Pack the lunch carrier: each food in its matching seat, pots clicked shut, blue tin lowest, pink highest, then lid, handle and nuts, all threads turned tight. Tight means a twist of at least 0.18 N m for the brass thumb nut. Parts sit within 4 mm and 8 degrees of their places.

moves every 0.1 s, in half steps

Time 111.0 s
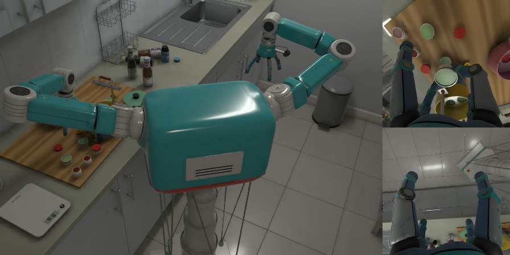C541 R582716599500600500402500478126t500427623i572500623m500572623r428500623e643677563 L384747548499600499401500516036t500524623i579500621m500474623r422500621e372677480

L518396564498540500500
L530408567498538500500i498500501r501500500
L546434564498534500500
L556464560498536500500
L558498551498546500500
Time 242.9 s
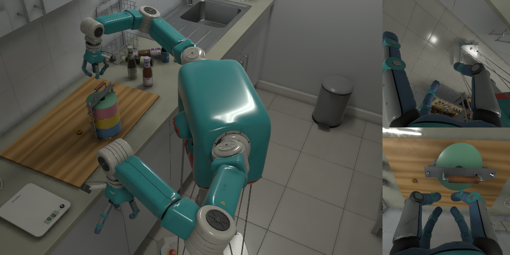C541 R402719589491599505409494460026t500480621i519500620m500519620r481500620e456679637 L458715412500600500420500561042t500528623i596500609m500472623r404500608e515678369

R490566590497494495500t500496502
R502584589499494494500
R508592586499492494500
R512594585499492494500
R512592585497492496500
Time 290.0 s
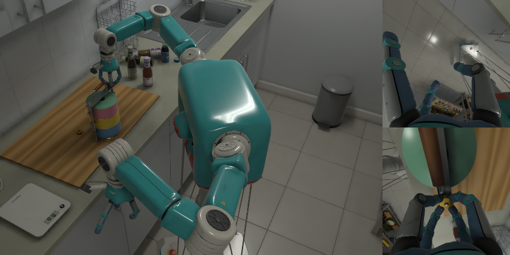C541 R417734593500600500479500598018t500484622i517500622m500514622r486500622e467681646 L459715412500600500420500561042t500528623i596500609m500472623r404500608e515678369

R498484502t500499500i501500500m500501500r499500500
R500464502t500498500i502500500m500502500r498500500
R500436500500502500500t500498500i502500500m500503500r498500500
R502420500t500496500i505500500m500507500r494500500
R502426500m500507501r494500501
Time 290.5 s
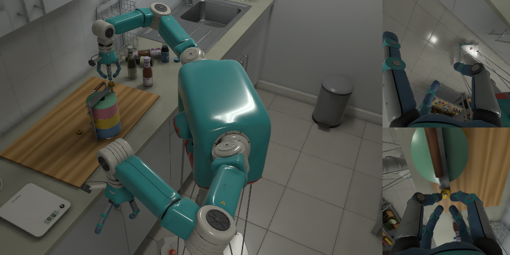C541 R416722594500600500480500598025t500480622i519500623m500518622r482500622e467679645 L459715412500600500420500561042t500528623i596500609m500472623r404500608e515678369

R500440500t500497501r495500501
R502466500i502500501r497500501
Rr498500500
Rt500499500i501500500m500501500
Ri501500500r499500500
hold
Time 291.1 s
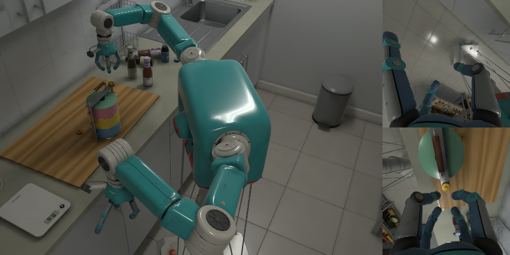C541 R416715593500600500480500598033t500476623i523500623m500523623r477500623e466677644 L459715412500600500420500561042t500528623i596500609m500472623r404500608e515678369

B500500505
B500500514
B500500526
R502496500 B500501537
L504498499 B500502546
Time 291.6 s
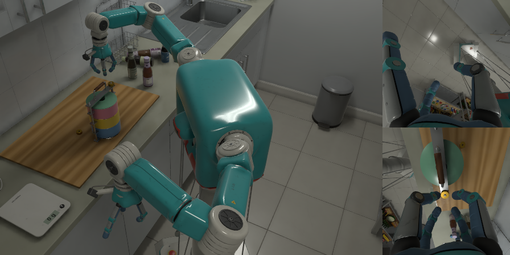C541 R411715587500600500474500596034t500476623i524500623m500523623r477500623e458677640 L465715408500600500417500555042t500528623i596500609m500472623r404500608e524678369

B500503554
R498500498 L500498498 B501504563
B501506568
R500498498 L502498500 B500507572
B500509576
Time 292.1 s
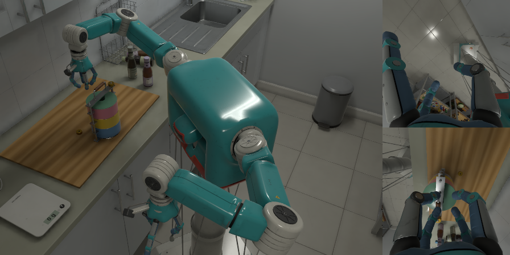C541 R398715563500600500455500589034t500476623i524500623m500523623r477500623e429677622 L487715399500600500407500538042t500528623i596500609m500472623r404500608e556678374

L502498500 B500512578
B500514578
R500498498 B500516576
B500518573
B499521566
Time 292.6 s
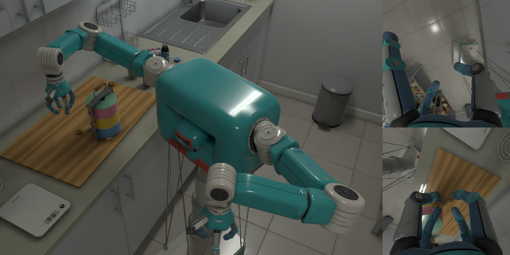C541 R386715518500600501428500570034t500476623i524500623m500523623r477500623e399677588 L524715392500600500400500505042t500528623i596500609m500472623r404500608e594678390

B498523563
B498525560
B498527555
R502498500 B497529546
R500498502 B497531535
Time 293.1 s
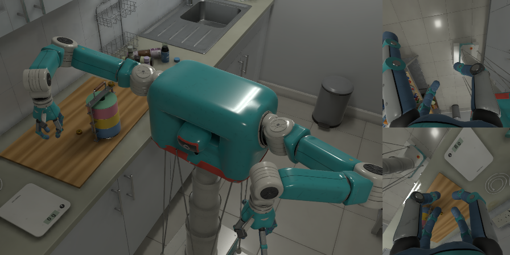C541 R386715489500600501415500553034t500476623i524500623m500523623r477500623e384677559 L547715394500600500401500485042t500528623i596500609m500472623r404500608e617678407

L498496502 B496532530
B496534520
B496535513
R501498504 B492535508
L501496504 B480535500
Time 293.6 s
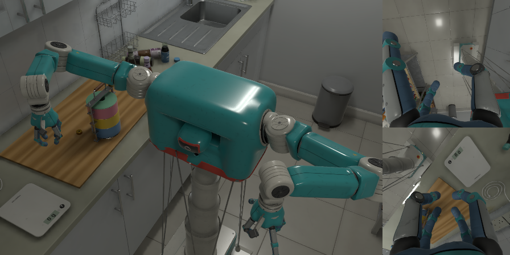C541 R387715481500600501412500548034t500476623i524500623m500523623r477500623e382677555 L553715396500600500402500479042t500528623i596500609m500472623r404500608e621678411

B466533505
L506494511 B454531507
B445530503
B440528500
B439527498
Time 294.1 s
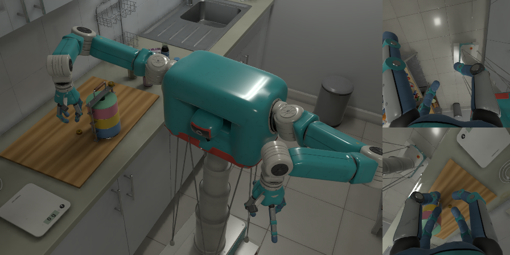C541 R399715515500600500417500556034t500476623i524500623m500523623r477500623e400677586 L557715415500600500401500488042t500528623i596500609m500472623r404500608e627678424

R500498502 B441525499
L500498500 B448523501
B458522504
B471521509
B485521516
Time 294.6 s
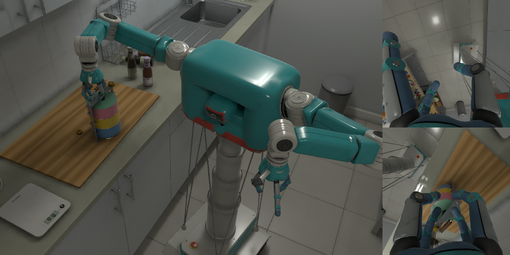C541 R413714544500600500421500561034t500476623i524500623m500523623r477500623e417677613 L563715433500600500400500494042t500528623i596500609m500472623r404500608e633678437

hold
hold
hold
hold
hold
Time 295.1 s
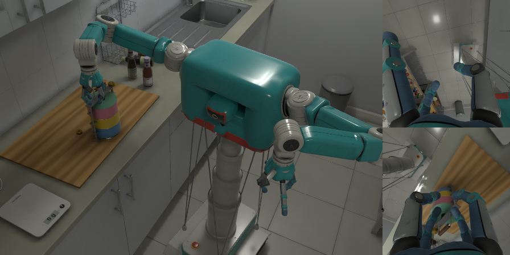C541 R413715538500600500419500558034t500476623i524500623m500523623r477500623e415677609 L567715434500600500400500490042t500528623i596500609m500472623r404500608e638678441

hold
hold
hold
hold
R488508509500482500500t500498500i502500500m500502500r497500500 B500500500
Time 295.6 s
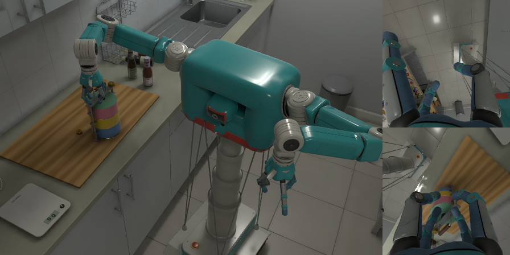C541 R413715538500600500419500558034t500476623i524500623m500523623r477500623e415677609 L568715434500600500400500490042t500528623i596500609m500472623r404500608e638678441

R467520517500458500500
R443534528500434500500m500502500r498500500
R427538540500416500500 L503496504
R419538544500406500500 L508496507
R411540541500402500500
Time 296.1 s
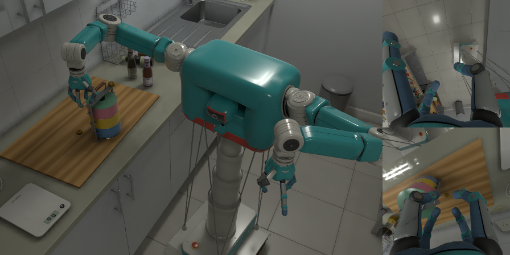C541 R397724546500600500400500500038t500474623i525500623m500525623r474500623e417679615 L568715434500600500400500491042t500528623i596500609m500472623r404500608e638678441

R408542540500402500500
R407542542500402500500
R411540545500402500500
R418540548500402500500 L501496504
R426546544500400500500
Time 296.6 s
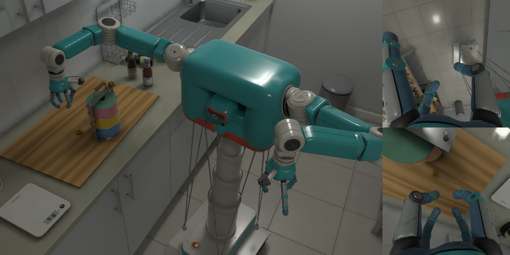C541 R373736557501600500438500422038t500474623i526500623m500526623r474500623e416684616 L568715434500600500400500490042t500528623i596500609m500472623r404500608e638678441

R436552538500400502500e494514491
R456558536500402502500e495518497 L500498500
R478560533500404500500e502518508
R510574529500404500500
R539582522500408500500
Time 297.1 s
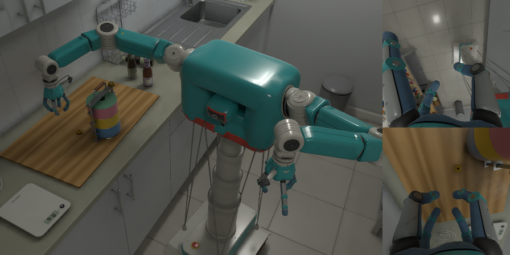C541 R363750566500600500513500401038t500474623i526500623m500526623r474500623e415689616 L568715434500600500400500490042t500528623i596500609m500472623r404500608e638678441

R565588517500416500500
R572586513500426500500
R555570509500448500500
R532548506500470500500
R515524501
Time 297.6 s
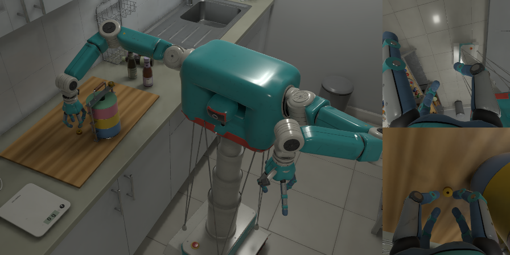C541 R378773569500600500571500430038t500474623i526500623m500526623r474500623e418690623 L568715434500600500400500490042t500528623i596500609m500472623r404500608e638678441

hold
R500498500500500500500
hold
hold
hold
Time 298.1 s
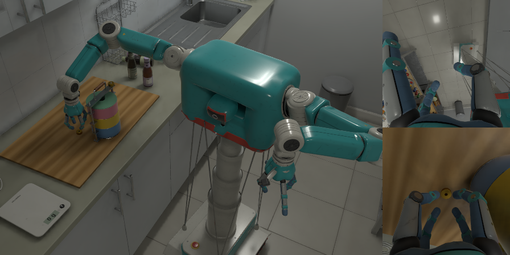C541 R378775569500600500572500431038t500474623i526500623m500526623r474500623e417691623 L568715434500600500400500490042t500528623i596500609m500472623r404500608e638678441

R500516502
R500534502
R500542502
R500536502
R502524502
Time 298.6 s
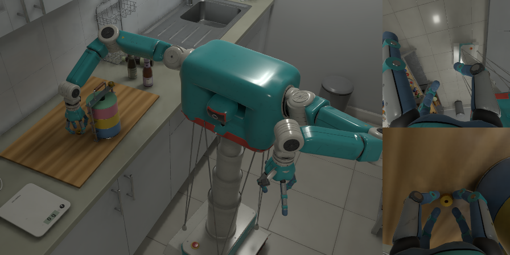C541 R378783569500600500572500431038t500474623i526500623m500526623r474500623e416695621 L568715434500600500400500490042t500528623i596500609m500472623r404500608e638678441

R502510502t500504500i496500500m500496500r504500500
R500502502t500505500i495500500m500495500r505500500
R500500500498500500500t500505500i495500500r505500500
Rt500505500i495500500m500495500r505500500
Rt500505500i495500500m500495500r505500500
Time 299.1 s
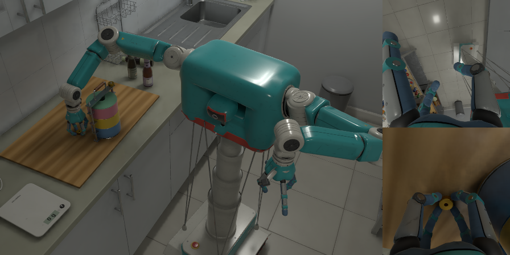C541 R378784569500600500572500431027t500480623i520500623m500521623r479500623e416696621 L568715434500600500400500490042t500528623i596500609m500472623r404500608e638678441

Rt500505500i495500500m500495500r505500500
Rt500505500i495500500m500495500r505500500
Rt500501499i498500499m500498499r502500499
R500498502t500505497i492500496m500492496r508500496
Rt500509495i486500493m500486493r514500493
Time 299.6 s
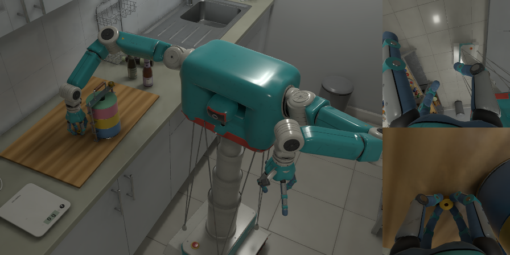C541 R378784569500600500572500431022t500483624i517500624m500518624r483500624e416696621 L568715434500600500400500490042t500528623i596500609m500472623r404500608e638678441

Rt500512494i483500491m500483491r517500491
R502494502r516500492
R502480502
R498462500500498500500
R485434497500482500500
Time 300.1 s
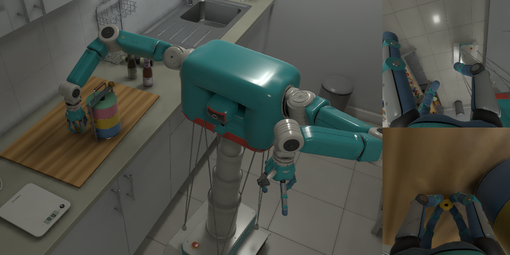C541 R378782569500600500572500431019t500484623i516500623m500516623r484500623e417694622 L568715434500600500400500490042t500528623i596500609m500472623r404500608e638678441

R474408493500466500500
R480394490500454500500
R495392487500446500500
R519390484500446500500
R541386479500450500500
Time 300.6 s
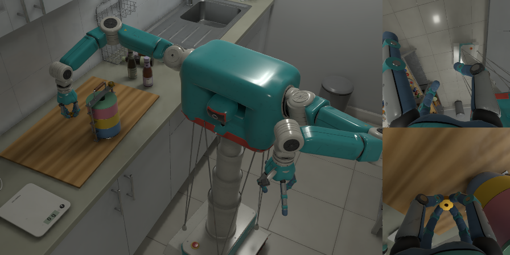C541 R376754566500600499594500467019t500484623i516500623m500516623r484500623e419685623 L567715434500600500400500490042t500528623i596500609m500472623r404500608e638678441

R553386479500456500500
R559390479502458500500
R564396476502456500500
R566408476500454498500
R564440476500454498500
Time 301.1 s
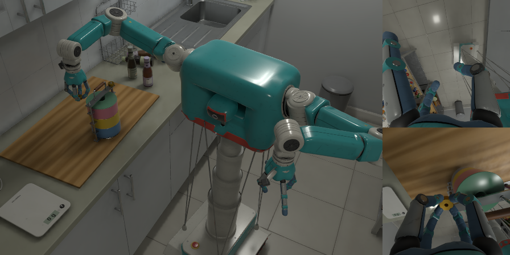C541 R392726560500600500600500509019t500484623i516500623m500516623r484500623e422677626 L568715434500600500400500490042t500528623i596500609m500472623r404500608e638678441

R559476479500458500500
R549508481500466500500
R536522486500474498500
R521518492500486498500
hold
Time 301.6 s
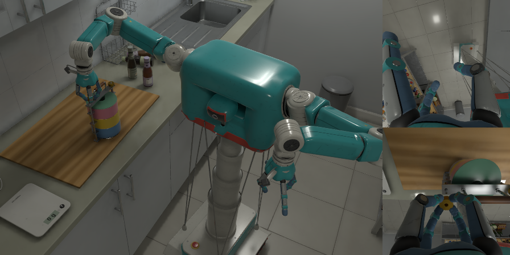C541 R403727555500600500593500536019t500484623i516500623m500516623r484500623e422677625 L568715434500600500400500490042t500528623i596500609m500472623r404500608e638678441

hold
R500496502500500500500
hold
hold
hold
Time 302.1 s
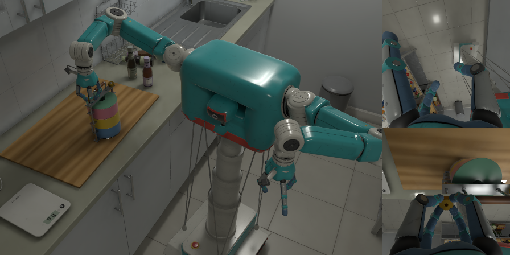C541 R403727555500600500593500536019t500484623i516500623m500516623r484500623e422677625 L568715434500600500400500490042t500528623i596500609m500472623r404500608e638678441

hold
hold
R489502506
R480506510
R484510510
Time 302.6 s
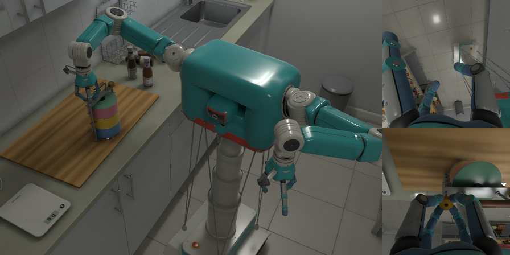C541 R401728556500600500593500536019t500484623i516500623m500516623r484500623e422677626 L568715434500600500400500490042t500528623i596500609m500472623r404500608e638678441

R493510506
R498510502
R500508500
R500508500
R500508502
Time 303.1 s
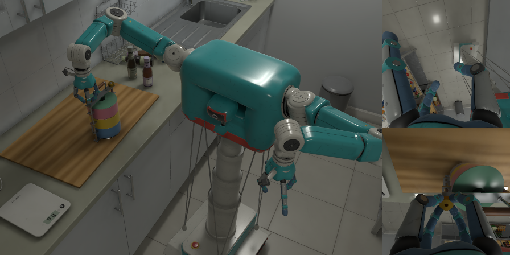C541 R400730557500600500593500536019t500484623i516500623m500516622r484500623e422677626 L568715434500600500400500490042t500528623i596500609m500472623r404500608e638678441

R500508502
hold
hold
R498504500
R496502499
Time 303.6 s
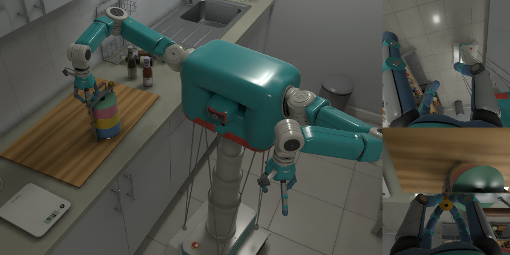C541 R400730557500600500593500536019t500484623i516500623m500516622r484500622e422677626 L568715434500600500400500490042t500528623i596500609m500472623r404500608e638678441

R498502498
R502502498
R505502497
R506504499
R507504503m500485493
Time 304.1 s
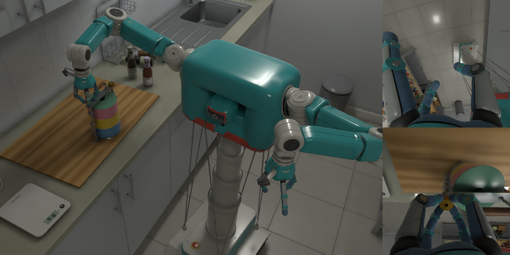C541 R400730556500600500593500536019t500484623i516500623m500516622r484500622e422677626 L568715434500600500400500490042t500528623i596500609m500472623r404500608e638678441

R505504505
R501502506
hold
R497498505
R495498503
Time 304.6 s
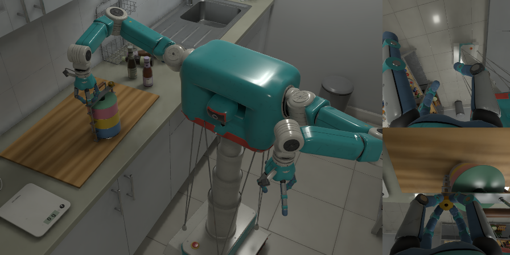C541 R400731557500600500593500536019t500484623i516500623m500517623r484500623e422677626 L568715433500600500400500490042t500528623i596500609m500472623r404500608e638678441

R496498501
R498498498
hold
R502498500
hold
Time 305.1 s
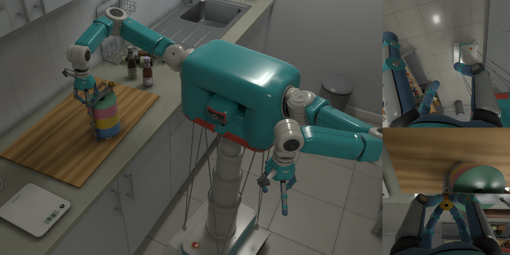C541 R400731557500600500593500536019t500484623i516500623m500517623r484500623e422677626 L568715434500600500400500490042t500528623i596500609m500472623r404500608e638678441

R502500502
hold
hold
hold
R500502502500502500500
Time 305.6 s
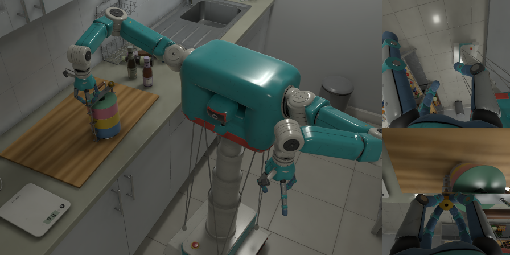C541 R400732557500600500593500536019t500484623i516500623m500517623r484500623e422677626 L568715434500600500400500490042t500528623i596500609m500472623r404500608e638678441

R500508502500508500500
R500506502500526500500
R500500500500544500500
R500498502500548500500
R500498502500538500500t500508496i488499494m500488494r512499494
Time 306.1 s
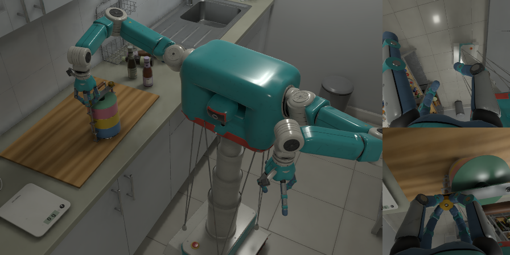C541 R400733557501600500599500510019t500484623i516500623m500517623r484500623e422678626 L568715434500600500400500490042t500528623i596500609m500472623r404500608e638678441

R500500502500522500500t500503499i496500498m500496498r504500498
Rt500499500i501500500m500501500r499500500
Rt500498500i502500500m500502500r498500500
Rt500497500i503500500m500503500r497500500
Rt500497500i503500500m500503500
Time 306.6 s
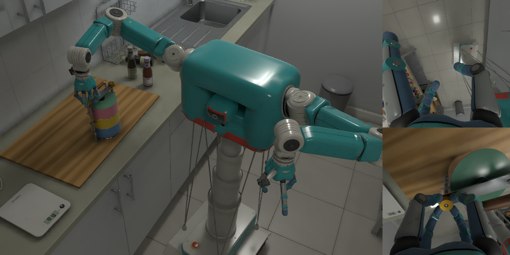C541 R400733557501600500600499500023t500482623i518500623m500519623r481500623e422678626 L568715434500600500400500490042t500528623i596500609m500472623r404500608e638678441

Rr498500500
R502494500
R502480500t500499500i501500500r499500500
R500468500t500504500i496500500m500496500r504500500
R500474502502500500500t500505500e499494494
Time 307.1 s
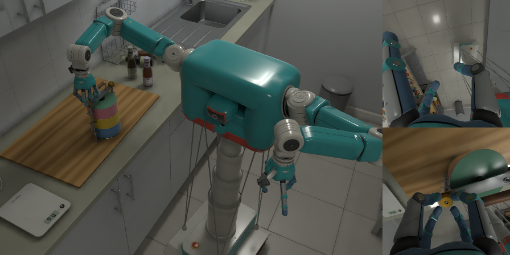C541 R400730557500600500600500501027t500480623i520500623m500521623r480500623e422677626 L568715434500600500400500490042t500528623i596500609m500472623r404500608e638678441

R500486502506500499500i495500500m500495500r505500500e496496493
R502494500508500498500t500504500i496500500m500495500r504500500
R502496500507500496500t500507497i489500495m500489495r511500495
R500498500505500497500t500501500i498500500m500498500r502500500
R500496500505500497500t500506497i491500496m500491496r509500496
